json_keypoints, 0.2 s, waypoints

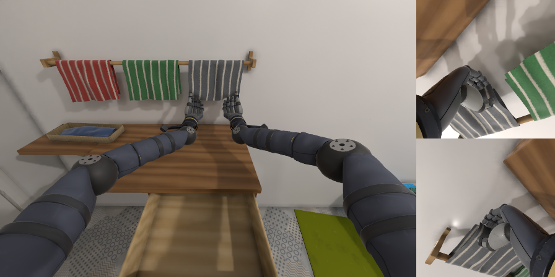R 849 -124 989, 64 5 76, 76 6 -65, 35, tips 15 22 124, 21 72 126, 4 72 126, -12 73 121, -28 75 109. L 848 76 986, 64 -6 76, -76 7 65, 35, tips 15 -21 124, 21 -71 126, 4 -72 125, -12 -72 122, -27 -74 109. Base. Head 0 33. Camera 139 0 1218, 84 0 -54, 0 -100 0
{"right": {"points": [771.7, -130.4, 897.5, 828.2, -125.9, 1006.8, 869.9, -122.4, 971.3], "thumb": [15.1, 21.9, 124.4], "index": [20.9, 71.8, 125.7], "middle": [4.4, 71.6, 125.6], "ring": [-12.3, 72.6, 121.5], "little": [-27.8, 74.7, 109.4]}, "left": {"points": [771.1, 83.7, 894.6, 827.3, 77.9, 1004.0, 869.1, 74.2, 968.5], "thumb": [15.2, -21.5, 124.3], "index": [20.6, -71.2, 125.6], "middle": [4.2, -71.9, 125.4], "ring": [-12.4, -72.4, 121.7], "little": [-27.4, -74.4, 108.9]}, "base": [0.0, 0.0, 0.000], "head": [0.001, 0.575]}

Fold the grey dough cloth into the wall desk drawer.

{"right": {"points": [772.6, -130.4, 897.8, 833.0, -125.6, 1003.7, 866.7, -122.8, 975.0], "thumb": [15.1, 26.8, 125.1], "index": [20.9, 66.5, 125.7], "middle": [4.4, 66.1, 125.6], "ring": [-12.3, 67.7, 121.5], "little": [-27.8, 69.8, 109.4]}, "left": {"points": [770.9, 83.4, 895.4, 830.8, 77.3, 1001.7, 865.1, 74.2, 972.5], "thumb": [15.2, -26.2, 124.3], "index": [20.6, -65.8, 125.6], "middle": [4.2, -67.3, 125.4], "ring": [-12.4, -67.8, 121.7], "little": [-27.4, -69.8, 108.9]}, "base": [0.8, 0.0, 0.000]}
